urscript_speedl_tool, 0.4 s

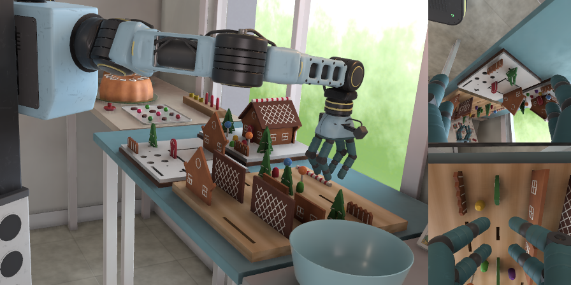R 283 399 1154, -1 100 0, -89 -1 -46, 20, tips 19 -18 131, 19 18 131, -19 18 131, -19 -18 131. L -387 295 1637, 51 85 -14, 30 -3 95, 112, tips 19 66 131, 19 -66 131, -19 -66 131, -19 66 131. Base. Camera 1352, 2 29 96, 100 -6 0

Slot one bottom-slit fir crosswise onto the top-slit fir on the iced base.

speedl(in_tool([0.008, -0.003, 0.006, 0.00, 0.00, 0.01]), a=5) # right
rq_move(209) # right
set_thumb([0.000, 0.000, 0.000]) # right
set_index([0.000, 0.000, 0.000]) # right
set_middle([0.000, 0.000, 0.000]) # right
set_ring([0.000, 0.000, 0.000]) # right
speedl(in_tool([-0.001, 0.000, 0.000, 0.00, 0.00, 0.00]), a=5) # left
rq_move(0) # left
set_thumb([0.000, 0.000, 0.000]) # left
set_index([0.000, 0.000, 0.000]) # left
set_middle([0.000, 0.000, 0.000]) # left
set_ring([0.000, 0.000, 0.000]) # left
set_base([0.000, 0.000, 0.000])
